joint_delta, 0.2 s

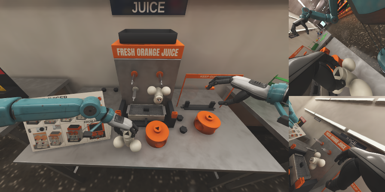R joints 28 41 16 122 79 -74 -14, 497 -279 341, 45 37 -82, 63 51 58, 63, tips 15 8 124, 24 85 125, 6 86 125. L joints 95 50 -105 117 97 -37 -33, 414 101 141, 7 -7 -100, -3 100 -7, 37, tips 15 -21 124, 24 -72 125, 6 -74 126. Torso joints 279. Base. Head 3 39. Camera 165 4 594, 77 4 -63, 5 -100 0

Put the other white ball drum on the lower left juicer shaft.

R502501500501500499502501t500499500i500501500m500500500 L510530483552363566670485t502480495i499512497m500514496 T499 B500500500 E499500
